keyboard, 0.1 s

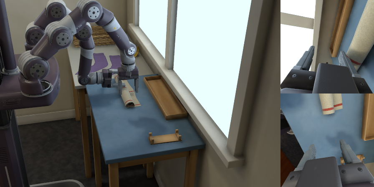R -50 833 1483, 1 100 0, 97 -1 23, 70. L -84 890 1720, 97 11 22, -11 99 -2, 72. Base. Camera 989, 1 50 87, 100 -1 0

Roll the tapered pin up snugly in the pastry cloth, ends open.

L> f3 i1 l2
